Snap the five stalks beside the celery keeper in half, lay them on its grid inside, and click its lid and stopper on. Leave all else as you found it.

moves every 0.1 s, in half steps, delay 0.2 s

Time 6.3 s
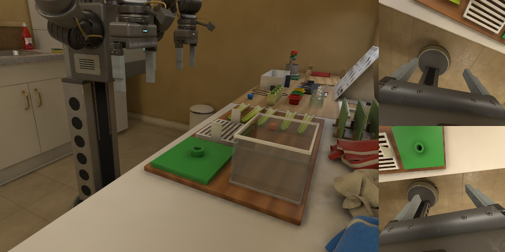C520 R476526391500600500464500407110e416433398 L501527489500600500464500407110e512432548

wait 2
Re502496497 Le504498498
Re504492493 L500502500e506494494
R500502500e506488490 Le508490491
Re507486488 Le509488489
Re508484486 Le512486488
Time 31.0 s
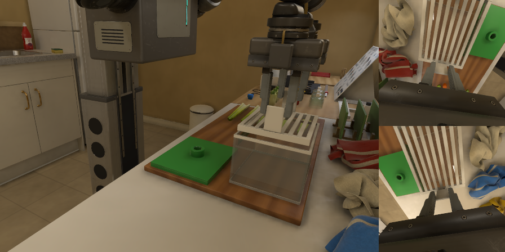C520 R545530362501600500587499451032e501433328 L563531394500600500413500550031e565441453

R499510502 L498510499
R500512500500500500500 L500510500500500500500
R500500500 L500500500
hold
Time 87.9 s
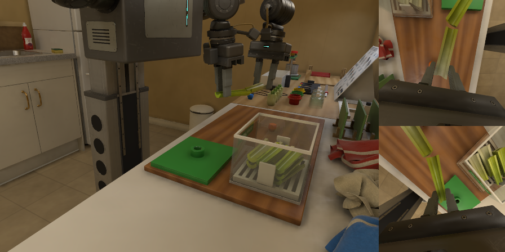C520 R529534413512599506549500413019e516441355 L560534441491599489425500566032e603443493

R530500390500468500500 L495500423500496500500
R531500393500470500500e431510436 L494500420500496500500
R530500402498478499500 L493500410498496499500e470498429
R530498409498486499500 L492500400e462500422
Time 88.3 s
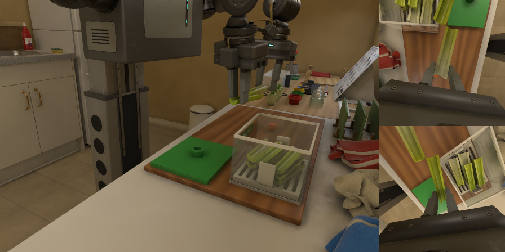C520 R535533391510599510568501426019e501444336 L558533426491599490423499564032e599442481

R534498423498492499500 L490498390e456502416
R535500437 L489500389e454508417
R533502457 L485502403e455508427
R528508472 L485508424
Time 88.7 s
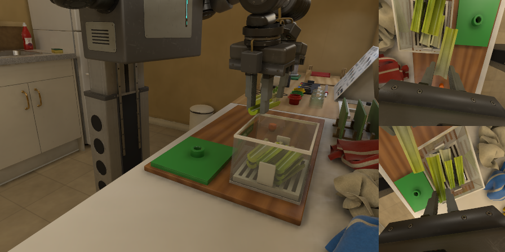C520 R541533374509599511574500433019e492445328 L557533406491599490422500563032e592442466

R517524487500500500500 L490530457
R508544498 L497556482
R502562501 L499578497
R502570501 L502584501
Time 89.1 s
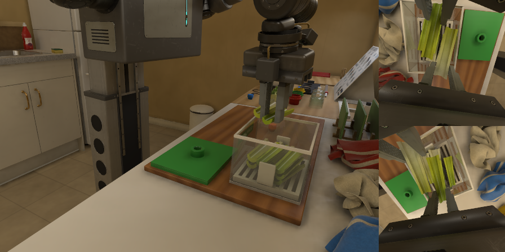C520 R546536368509599511574500433019e492447328 L554537392492599489422500563032e585445453

R501560498 L500572500
R500544500 L500554500
R499526502 L500532500e499518495
R499516502500500500510 L498518503500500500510
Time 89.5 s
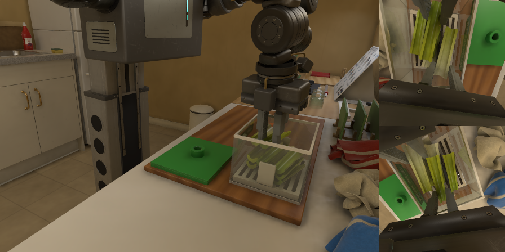C520 R546549368509599511574500433019e494456327 L554552392491599489422500563032e585457450

R500508500500500500508 L499508502500500500508
hold
hold
R499500502
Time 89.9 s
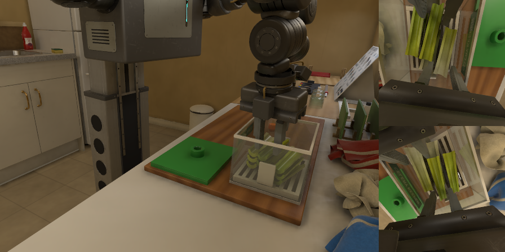C520 R546552369509599511574500433029e495459327 L554556392491599489422500563040e585460449

hold
hold
L500500500
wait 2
R500484500 L500482500
R500468500 L500460500
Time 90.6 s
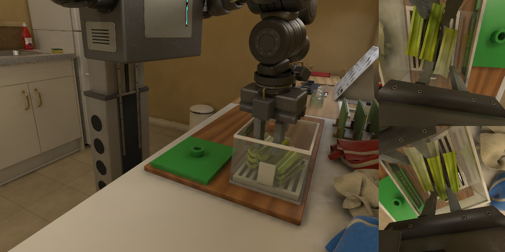C520 R546552369509599511574500433027e495459327 L554556392491599489422500563040e585460449

R500446500e492458502 L500434500
R496434502e487450502 L500420504
R488430509498498499500e485446503 L506416517500498500500
R476442516497496501500 L512430535503496499500
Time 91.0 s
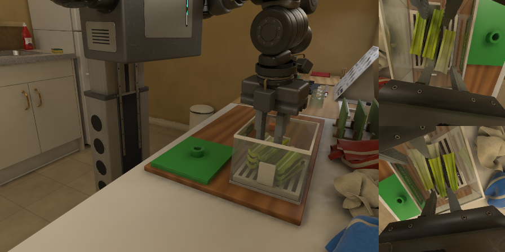C520 R546547369509599511574500433027e494455327 L554549392491599489422500563040e585455450

R460464528495492504500 L522456562504494498500
R446486540494490506528 L532482584506494497503
R437498549494488506500 L538498601506492497500e538482569
R433506551494488506500 L541504608508490495500
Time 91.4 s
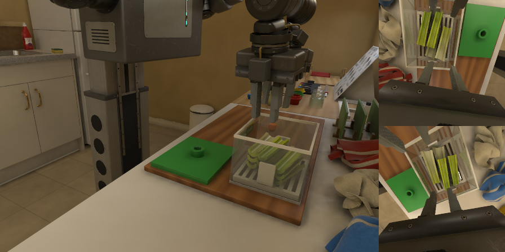C520 R542535371509599509576499435027e492446328 L557535399493599490421500561040e588445457

R432522548494488506500 L538522606508490495500
R434542545495488504500 L536542600506492497500
R439560541495488504500e541532524 L534560592506492497500
R444570539495488504500 L534572588506492497500
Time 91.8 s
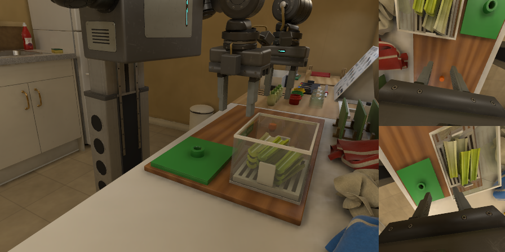C520 R528536381505600505581499441055e494445330 L564536419496600494417500556043e596443472

R448576537495490504500 L529578580506494497500
R452578534495492504500 L526580574506494497500e525554540
R461566526496494502500 L520568556e514544527
R474550517499496502500 L513550538504496498500e510532518
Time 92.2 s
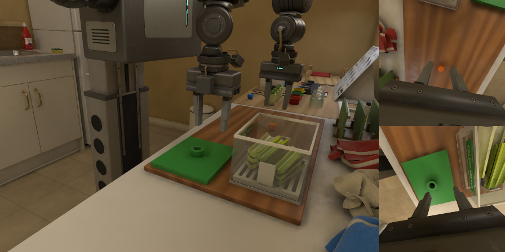C520 R517549389502600502585499448055e503454335 L571550437498600498414500551043e603452483

R488526509499498502500 L506526517
hold
L500500500
hold
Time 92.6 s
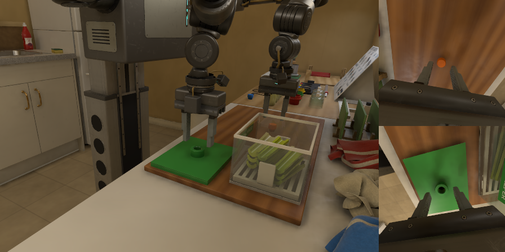C520 R511560393500600500587500450055e509464339 L574560446500600500413500549043e605460487

hold
R498512499 L500512500
R498524499 L500524500
R498532499 L500532500
R501530498 L501530498
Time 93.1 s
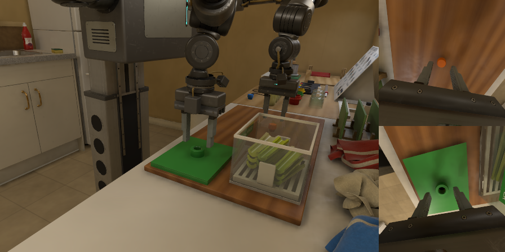C520 R511561393500600500587500451055e509464339 L574561446500600500413500549043e605460487

R500524500 L500522500498502499500
R500514500 L500512500
L499506502
hold
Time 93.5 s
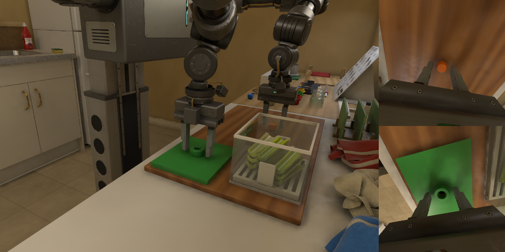C520 R511567393500600500587500451055e509471339 L574567446500600500413500549043e605465486

R500500500 L500500500
R500500500500500500469 L500498500500500500469
L500500500
hold
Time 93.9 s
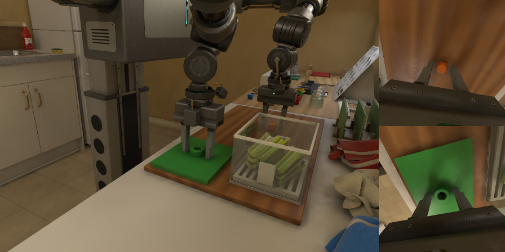C520 R511567393500600500587500451055e509471339 L574568446500600500413500550043e606466487

R500502500
hold
hold
hold
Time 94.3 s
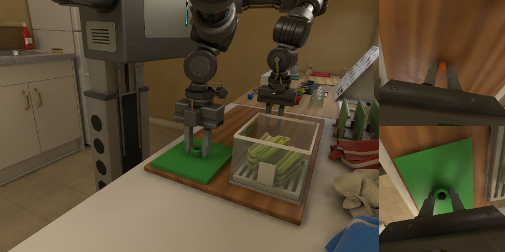C520 R511568393500600500587500451036e509471339 L574568446500600500413500550022e606466487

hold
R500486500 L500484500
R500468500 L500466500
R500436500 L500434500
R499410502 L498410499
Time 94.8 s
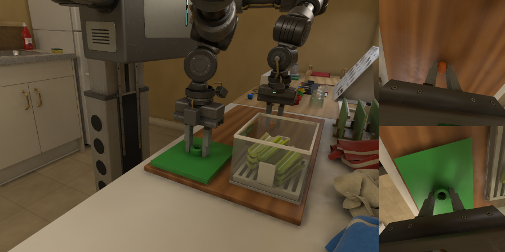C520 R511566393500600500587500451035e509471339 L574566446500600500413500550021e606466487

R505390499e479388499 L498392496e491410516
R515388495e469386498 L493390491e482408510
R536396486e459398495 L487396479e478414498
R556408480e460420493 L481408466e472428484
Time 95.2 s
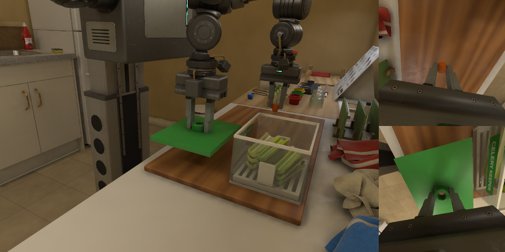C520 R512548393500600500587500451035e508455339 L574548445500600499413501549021e605453489

R580428471e470444496 L476428451e472444465
R595452465e487470502 L472454442e471464451
R607476461e506492510 L469478435e473482440
R609492460e519504516 L467492434e473494435
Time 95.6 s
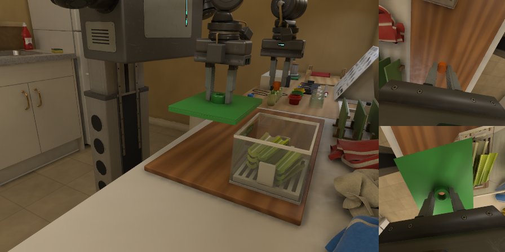C520 R527530387500600500587500451035e500437338 L569530436501600500413501550021e598436484

R607512461e530516520 L469504438e476504435
R595524465e535524523 L471512443e477510440
R571534474e533530519 L477516456
R547534483e524528514 L484516472
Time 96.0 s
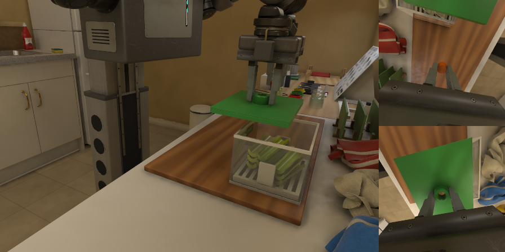C520 R545530381499600500587501451035e503438341 L564530425500600500413500550021e594435474

R521524492e513518505 L493510489
L497504498
hold
hold
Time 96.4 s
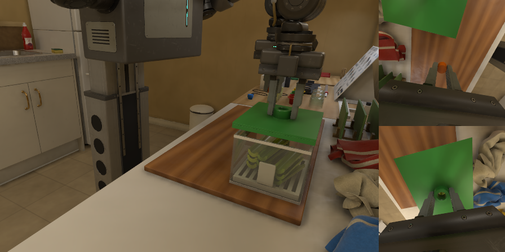C520 R554536377500600500587500451035e508443344 L561532420500600500413500550021e591438467

hold
R501504503
R501510503
R501514503
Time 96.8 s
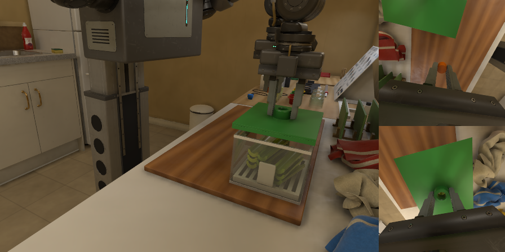C520 R554536377500600500587500451035e508443344 L561532420500600500413500550021e591438467

R499516502
R500516500
R500518500
R500520500
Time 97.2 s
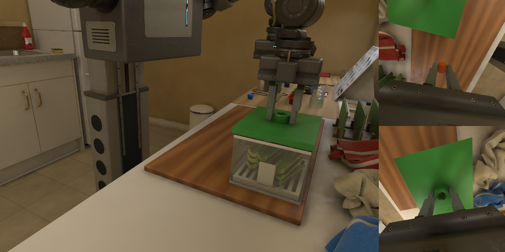C520 R554539378500600500587500451035e509445344 L561532420500600500413500550021e591438467

R500532500
R500540500
R500546500
hold
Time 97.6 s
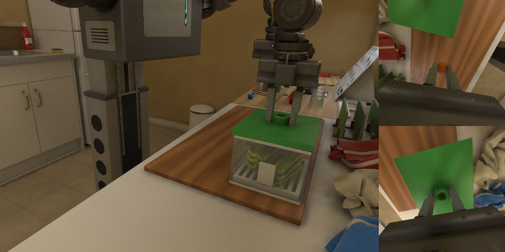C520 R554540378501600499587499451036e510446344 L560532420501600500413501550021e591438467

R500544500
R500530500
R500516500
R500512500
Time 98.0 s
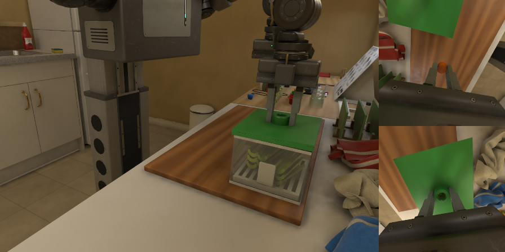C520 R554540378501600498587498451036e510447344 L560532421501600500413501550021e591438467

hold
hold
R500512500
hold
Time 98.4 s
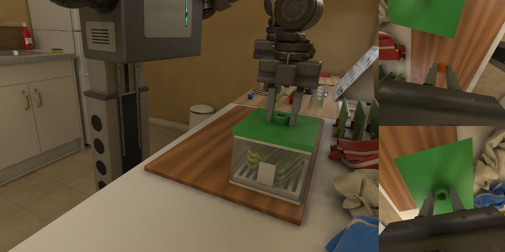C520 R554540378500600499587499451036e510447344 L561532420500600500413501550021e591438467

R500510500
R500504500
R501500498
R501496498
R501494498
hold
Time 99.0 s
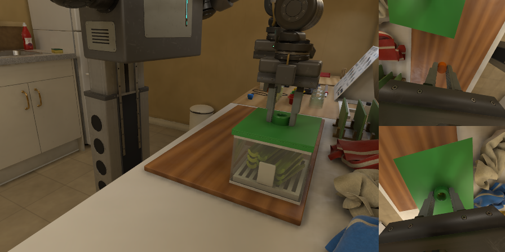C520 R554540378500600500587500451036e509447344 L561532420500600500413500550021e591438467

hold
hold
hold
R498508499500498500500
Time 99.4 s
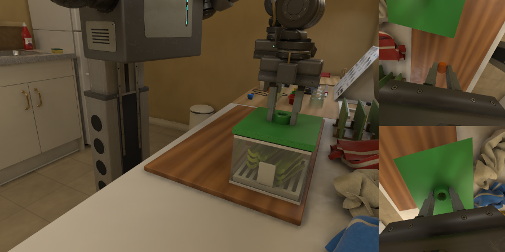C520 R554539378500600500587500451035e509446344 L561532420500600500413500550021e591437467

R497516501
R497522501
R500524500e505510503
R500528500
R500534500
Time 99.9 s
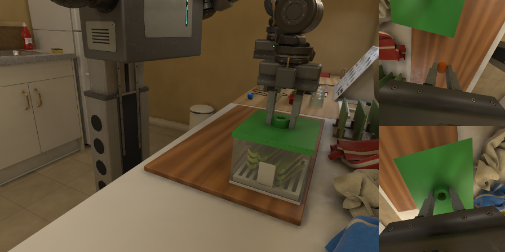C520 R554542378500600500587500451036e510448343 L561532420500600500413500550021e591438467

R497534501
R498532499
R498518499
R498504499
